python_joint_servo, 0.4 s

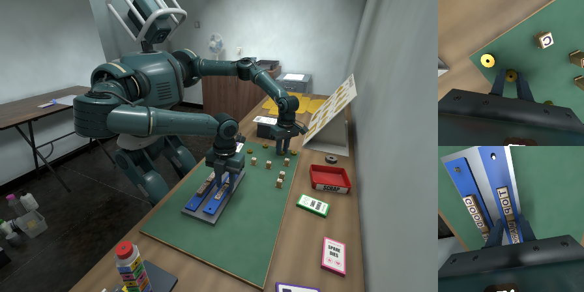R joints 100 48 -112 100 -86 75 -40, 470 -239 59, 0 0 -100, 100 0 0, 33. L joints 93 9 -115 53 -73 72 -2, 591 87 30, 1 0 -100, -68 -73 -1, 24. Torso joints 341. Base. Camera 686 -713 511, -38 77 -51, 90 43 -2
right.servo_j([1.740, 0.840, -1.953, 1.744, -1.503, 1.301, -0.693])
right.gripper.move(0.033)
left.servo_j([1.620, 0.159, -2.004, 0.931, -1.275, 1.261, -0.031])
left.gripper.move(0.024)
torso.move(0.341)
base.move(0.000, 0.000, 0.000)

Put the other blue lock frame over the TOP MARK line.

right.servo_j([1.712, 0.834, -1.960, 1.735, -1.523, 1.276, -0.691])
right.gripper.move(0.001)
left.gripper.move(0.000)
